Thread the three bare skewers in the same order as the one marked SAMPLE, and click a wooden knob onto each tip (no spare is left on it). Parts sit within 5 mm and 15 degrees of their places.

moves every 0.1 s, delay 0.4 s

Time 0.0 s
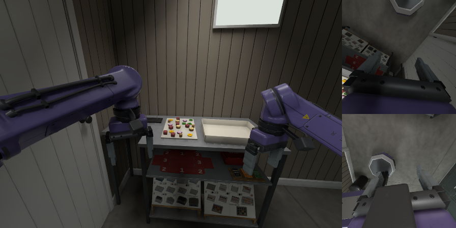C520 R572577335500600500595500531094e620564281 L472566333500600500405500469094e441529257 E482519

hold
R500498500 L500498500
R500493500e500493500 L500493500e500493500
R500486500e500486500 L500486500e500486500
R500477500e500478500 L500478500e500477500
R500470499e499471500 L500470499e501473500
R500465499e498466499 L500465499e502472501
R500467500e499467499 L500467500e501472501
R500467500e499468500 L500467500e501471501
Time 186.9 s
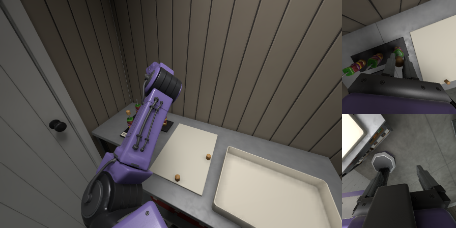C537 R626570193500600500558500419094e588557131 L489612426517598512557500418023e495542338 E555536

L500510502
L500509502
L500509502
hold
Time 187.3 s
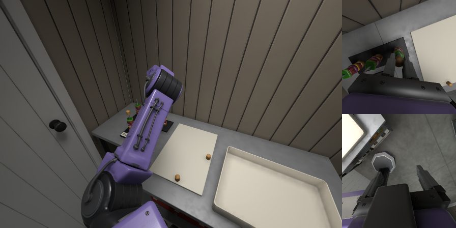C537 R626570193500600500558500419094e588557131 L489616426517598512557500418023e495544339 E555536

hold
hold
L500504501499500500517
L500501500
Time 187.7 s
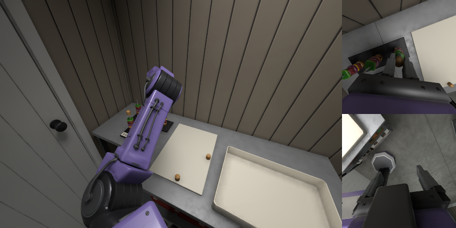C536 R626570193500600500558500419094e588557132 L489616427517598513557501418023e495544340 E555536

L500499500
L501493500
L501486498
L502481499
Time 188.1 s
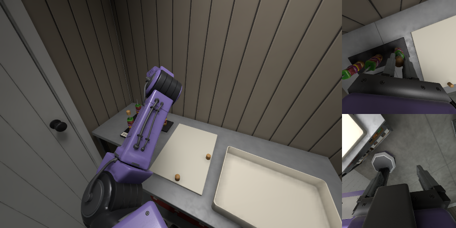C537 R626570193500600500558500419094e588557131 L489617426517598512557500418040e495544340 E555536

L502477501
L502477502
L501483502
L501489501
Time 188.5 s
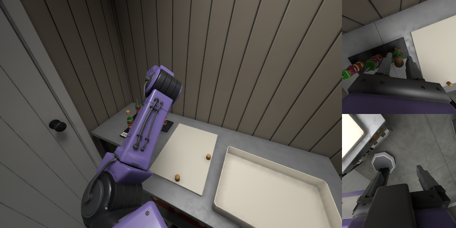C537 R626570193500600500558500419094e588557131 L489613426517598512557500418040e495543339 E555536

hold
hold
L500500500
hold
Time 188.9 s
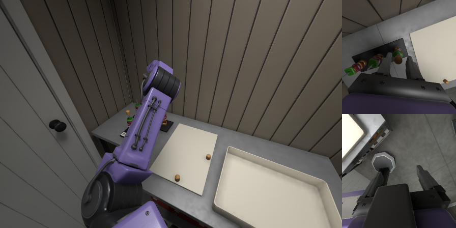C537 R626570193500600500558500419094e589557131 L490608426517598512557500418040e493541338 E555536

hold
hold
L500500500500500500460
L499500500
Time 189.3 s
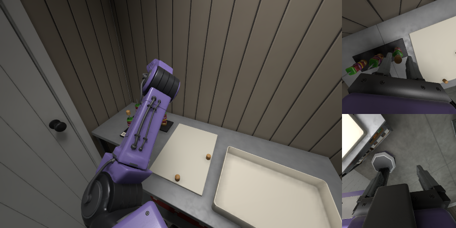C537 R626570193500600500558500419094e588557131 L490608426517598512557500418040e493541338 E555536

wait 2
L499503500
L500506500
L500508501
L500509501
L500507501
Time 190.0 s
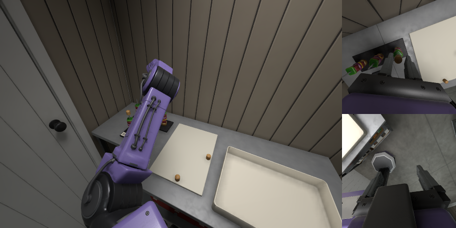C537 R626570193500600500558500419094e588557131 L490608426517598512557500418001e493541338 E555536

L501506500
hold
L501507501
L501508502
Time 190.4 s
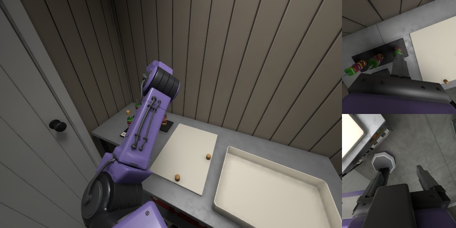C537 R626570193500600500558500419094e588557131 L489609427517598512557500418000e493542338 E555536

L501509502
L501511502
L501512503e504506502
hold
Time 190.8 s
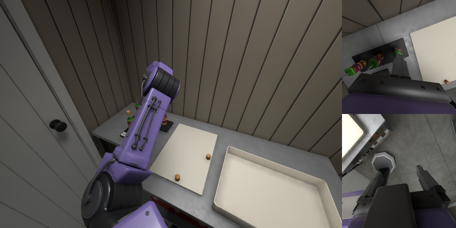C536 R626570193500600500558500419094e589557131 L490610427517598512557501418000e493542339 E555536

hold
hold
hold
hold
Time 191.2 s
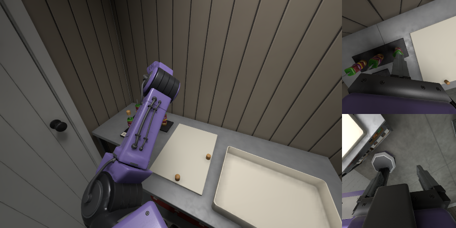C536 R626570193500600500558500419094e589558132 L490610427517598512557501418000e494543340 E555536

L502499501
L504488498
L515481486500504499500
L528476470501509498500
L542480450502517497500e527468458
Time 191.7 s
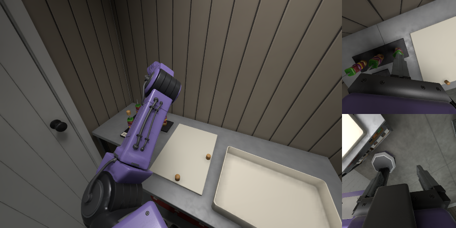C536 R626570193500600500558500419094e589558132 L490610427516598512557501418000e494543340 E555536

L553487437502523496500e531468450
L560494431501529496500e530471446
L562499429501532496534e525473445
L563503428500535495500e520477448
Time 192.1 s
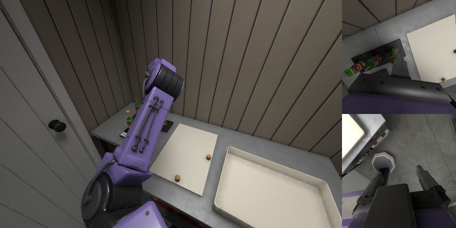C537 R626570193500600500558500419094e589557131 L498604418520597511549500413000e498536332 E555536

L562506427500536494500e516482451
L562513426499536494500e514488457
L561521428499536494500e513493464
L559533432499535495500e514499472
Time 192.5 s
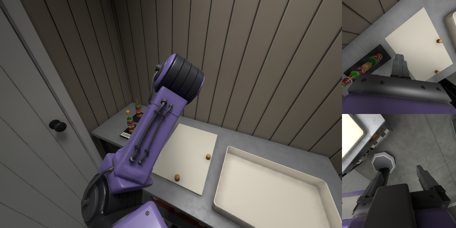C537 R626570193500600500558500419094e588557131 L517604397527596505518501402034e506528315 E555536

L555542436498535495500e516504481
L550550442498532495500e512507493
L543554449497528495500e509509503
L533552461498520496500e508510508
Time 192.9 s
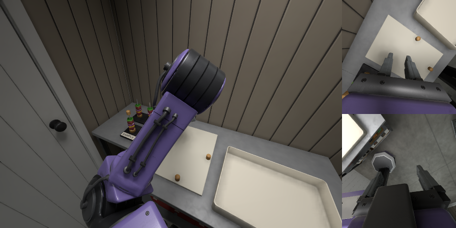C537 R626570193500600500558500419094e588557131 L535610376532595494481501402034e511525303 E555536

L524548472
L515544482
L510542489
L505540493
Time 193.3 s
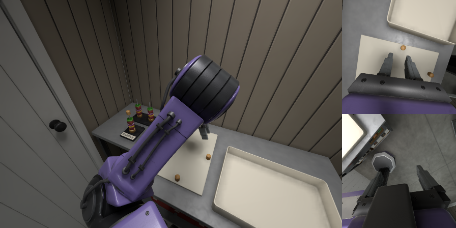C537 R626570193500600500558500419094e588557131 L547623363533593484456500410034e515527302 E555536

L502536496
L501526499500500500500
Le506508504
L500506500
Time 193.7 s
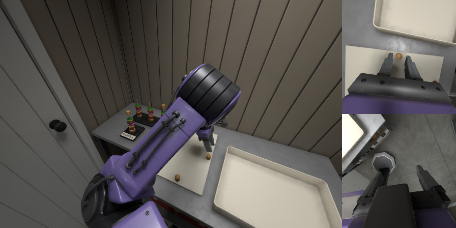C537 R626570193500600500558500419094e588557131 L551637358533593482452500412034e518532305 E555536

hold
hold
hold
L499507500
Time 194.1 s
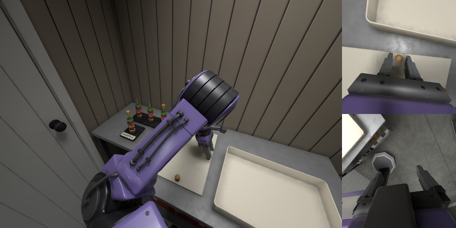C537 R626570193500600500558500419094e588557131 L551643357533593482452500412034e520535308 E555536

L499515500
L499521499
L499523499500500500497
L499519500
L499514500500500500497
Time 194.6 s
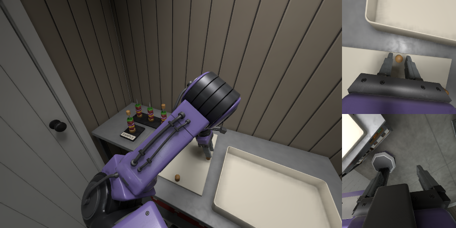C537 R626570193500600500558500419094e588557131 L551644357533593482452500412034e520536308 E555536

hold
L500503500500500500497
hold
L500500500500500500497
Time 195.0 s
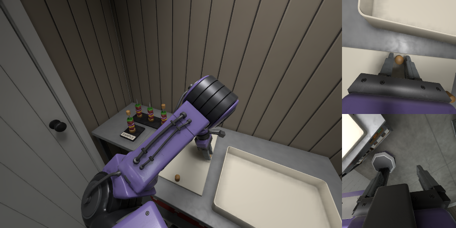C537 R626570193500600500558500419094e588557131 L551651357533593482452500412028e521539311 E555536

hold
L500500500500500500497
hold
hold
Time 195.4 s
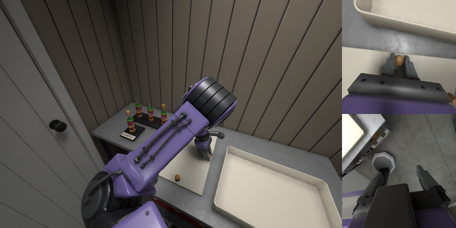C537 R626570193500600500558500419094e588557131 L551652357533593482452500412023e521539311 E555536

hold
L500488500501500500490
L498475502501499500490e496487488
L491458509501496500490e489479484
L481447518500492500500e483475486
L466445530499486500500e477474494
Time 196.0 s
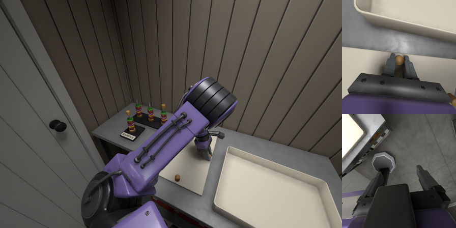C537 R626570193500600500558500419094e588557131 L551651357533593482452500412023e521539311 E555536

L454448542499480500500e474477503
L445452550499476500500e473480509
L441455554500473500500e473484512
L440455555500472500500e473486512
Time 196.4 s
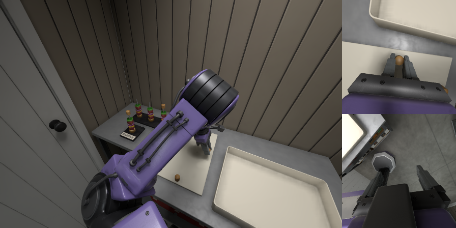C537 R626570193500600500558500419094e588557131 L547638361534593485458501409023e517532307 E555536

L440456555500471500500e474489513
L440457556500471500500e475492516
L439460557500470501500e476496519
L437465558500470501500e476500523
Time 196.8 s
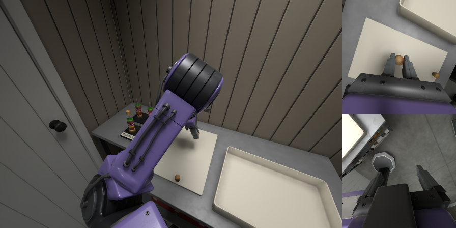C537 R626570193500600500558500419094e589557131 L530623376537593493483500401023e509526310 E555536

L435470560501470501500e476504527
L434478561501470500500e475509532
L433484562501470500500e473514536
L432492563501471500500e471520540
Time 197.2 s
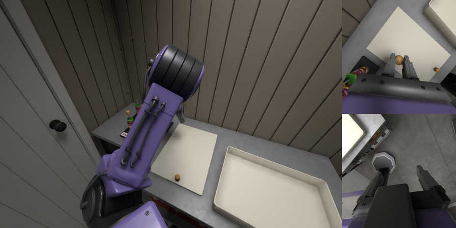C537 R626570193500600500558500419094e588557131 L512611394537593505514499401023e501524315 E555536

L432497563501472500500e469525542
L434501561501474500500e467529542
L437503558501477500500e465533540
L448505548501482501500
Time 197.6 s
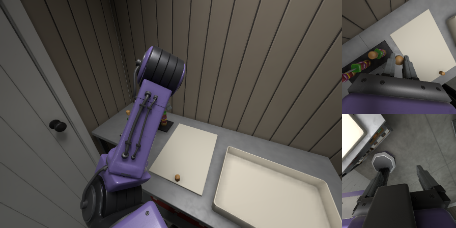C537 R626570193500600500558500419094e588557131 L492605412534593516544499410023e493528326 E555536

L460507538501488501500
L473511526501493500500
L483514518
L490512510
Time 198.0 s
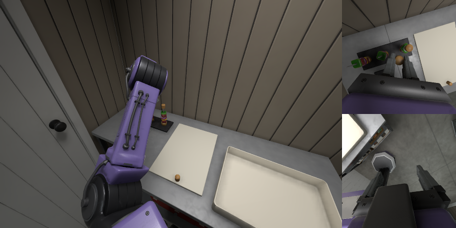C537 R626570193500600500558500419094e589557131 L472605429529593524565499424023e482537338 E555536

hold
hold
hold
hold
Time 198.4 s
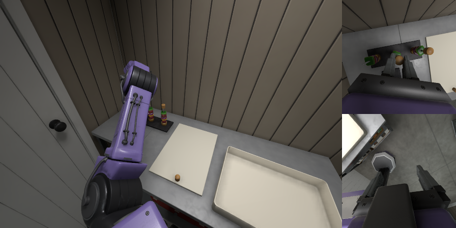C537 R626570193500600500558500419094e588557131 L465608436527593526569500428023e476543343 E555536

L501502500
L502505501
L502509501
L501511500
L500512500
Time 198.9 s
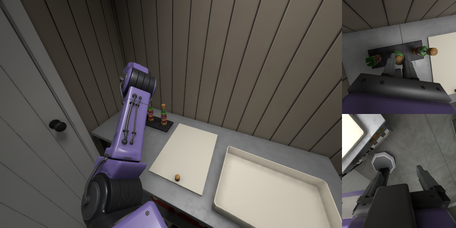C537 R626570193500600500558500419094e588557131 L464609437527593526569500428023e476544344 E555536

L500512500
L500512500
L500512501
L500511501
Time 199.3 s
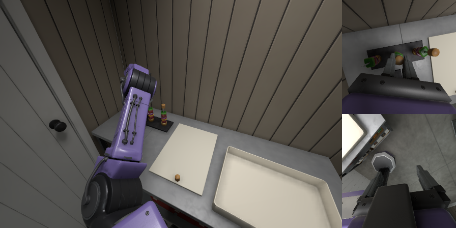C537 R626570193500600500558500419094e588557131 L465613437527593526569500428023e476545344 E555536

L500509503
L500509503
hold
hold
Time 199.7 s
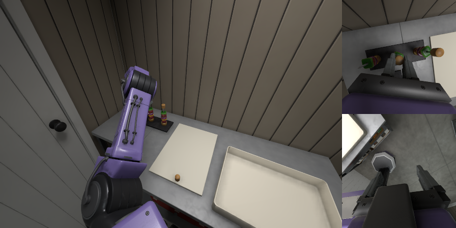C537 R626570193500600500558500419094e588557131 L465615437527593526569500428023e476546345 E555536

hold
L500503502
L500498501
L500497500
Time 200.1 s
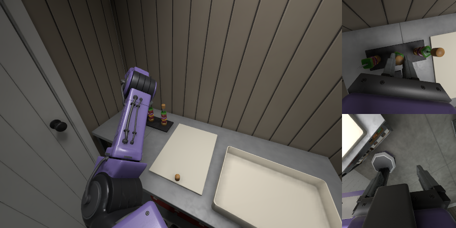C536 R626570193500600500558500419094e588557132 L465616438528592527569500428023e476547347 E555536

hold
hold
hold
L500498501500500500511
L500499501500500500515
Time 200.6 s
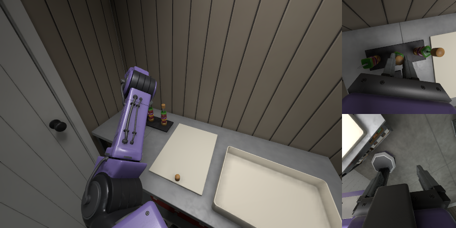C537 R626570193500600500558500419094e588557131 L465615437527593526569500428023e476545345 E555536

hold
hold
hold
hold
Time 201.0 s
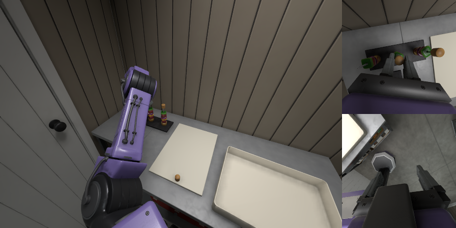C537 R626570193500600500558500419094e588557131 L465615437527593526569500428038e476546345 E555536

hold
hold
L500487499
L501476498
L505467490501501500500e508481488
